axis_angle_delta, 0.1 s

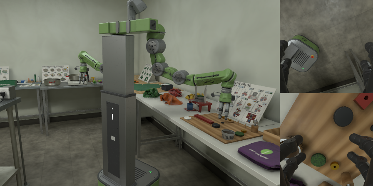R 146 -702 115, 1 2 -100, 97 25 1, 79, tips 18 -48 147, 18 47 147, -18 47 147, -18 -47 147. L 4 617 201, 0 0 -100, 81 59 0, 126, tips 18 74 147, 18 -74 147, -18 -74 147, -18 74 147. Base. Camera -1153 -1113 530, 74 64 -22, 66 -76 1

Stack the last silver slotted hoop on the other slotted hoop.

right position: -4.8 -3.5 -2.2; rotation: -0.08 0.02 -1.00 8.5; gripper: 7.9; thumb: 0.0 0.0 0.0; index: 0.0 0.1 0.0; middle: 0.0 0.1 0.0; ring: 0.0 0.0 0.0
left position: 0.0 0.0 0.0
base: 0.0 0.0 0.0
